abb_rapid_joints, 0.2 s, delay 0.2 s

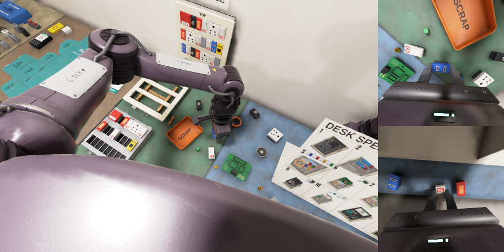R joints 66 52 -88 53 -63 -2 94, 548 -471 53, 9 0 -100, 8 100 0, 21. L joints 75 11 -106 80 -69 -12 96, 445 7 53, 0 0 -100, 88 47 0, 44. Torso joints 843. Base. Camera 118 16 714, 44 14 -89, 30 -95 0
T_ROB_R: MoveAbsJ [66.4,52.4,-87.6,52.6,-62.9,-1.7,94.2], vmax, fine, tool0;
T_ROB_R: g_MoveTo 21.0;
T_ROB_L: MoveAbsJ [74.8,11.1,-105.5,79.9,-68.8,-11.9,96.4], vmax, fine, tool0;
T_ROB_L: g_MoveTo 43.6;
Set_torso [843.3];
Set_base [0.0,0.0,0.0];

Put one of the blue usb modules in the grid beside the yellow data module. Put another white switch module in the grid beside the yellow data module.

T_ROB_R: MoveAbsJ [65.5,59.0,-86.0,60.4,-58.5,1.4,88.4], vmax, fine, tool0;
T_ROB_R: g_MoveTo 0.0;
T_ROB_L: MoveAbsJ [82.7,16.5,-106.3,90.6,-71.4,-7.7,84.9], vmax, fine, tool0;
T_ROB_L: g_MoveTo 33.7;
Set_torso [841.4];
Set_base [-0.1,0.1,0.0];
